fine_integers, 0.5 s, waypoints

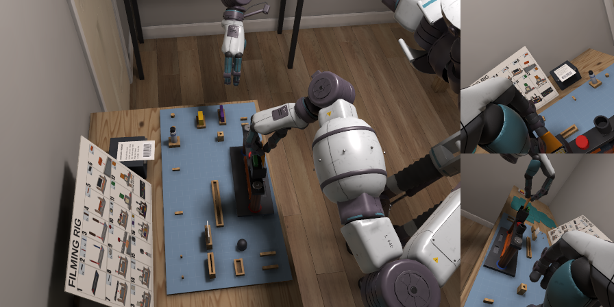R 665 -296 185, 6 20 -98, 28 94 21, 35, tips 21 30 153, 34 86 154, 9 86 155. L 633 53 247, 10 0 -99, -99 4 -10, 0, tips 21 -49 152, 33 -67 154, 9 -66 154. Base. Camera 828 760 1167, -9 -60 -79, -99 13 1
66520,-29577,18500,4550,30561,3216,3514,2149,3014,15286,3391,8565,15425,900,8573,15451,63344,5252,24688,-21214,22121,-1045,0,2149,-4883,15237,3306,-6691,15404,895,-6626,15402,0,0,0

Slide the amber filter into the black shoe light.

66535,-29543,18491,4551,30564,3212,3511,2145,2971,15293,3408,8547,15422,897,8621,15477,63353,5210,23638,-21056,22269,-810,0,2271,-6192,14773,3174,-6124,15161,825,-5923,15075,16,5,4
